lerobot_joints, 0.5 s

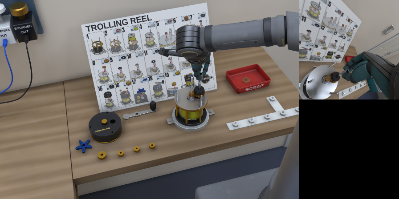R joints 44 54 87 111 -92 87 111, 491 67 1002, 0 0 -100, 72 -70 0, 8, tips 13 29 104, 20 48 105, 5 50 105. Torso joints 578. Base. Camera -220 350 1658, 70 -13 -70, -23 -97 -6
{"j1.pos": 44.3, "j2.pos": 53.8, "j3.pos": 86.6, "j4.pos": 111.3, "j5.pos": -91.9, "j6.pos": 86.9, "j7.pos": 111.2, "grip.pos": 10, "thumb_x.pos": 12.9, "thumb_y.pos": 28.8, "thumb_z.pos": 104.0, "index_x.pos": 20.3, "index_y.pos": 47.9, "index_z.pos": 105.2, "middle_x.pos": 4.5, "middle_y.pos": 50.4, "middle_z.pos": 105.0, "t1.pos": 578.2, "forward.pos": 0.0, "left.pos": 0.0, "turn_left.pos": 0.0}

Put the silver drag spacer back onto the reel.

{"j1.pos": 43.7, "j2.pos": 55.4, "j3.pos": 84.9, "j4.pos": 112.5, "j5.pos": -94.1, "j6.pos": 86.2, "j7.pos": 113.1, "grip.pos": 0, "thumb_x.pos": 13.8, "thumb_y.pos": 39.9, "thumb_z.pos": 100.5, "index_x.pos": 18.9, "index_y.pos": 42.1, "index_z.pos": 103.2, "middle_x.pos": 4.5, "middle_y.pos": 44.6, "middle_z.pos": 102.7, "t1.pos": 578.0, "forward.pos": 0.0, "left.pos": -0.1, "turn_left.pos": 0.0}
